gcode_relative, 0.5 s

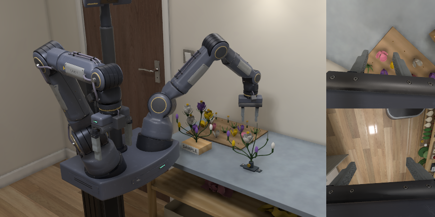R 359 -337 416, 0 0 -100, 0 100 0, 110. L 246 631 158, -3 4 -100, -82 -57 0, 53. Base. Camera 1239 -1062 973, -63 68 -36, 74 67 -4

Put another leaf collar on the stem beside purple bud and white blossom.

T1 G91 G1 X-0.3 Y0.4 Z0.2
T2 G91 G1 X-31.4 Y101.8 Z-46.1 A-1.7 B-1.2 C2.3 S52.6
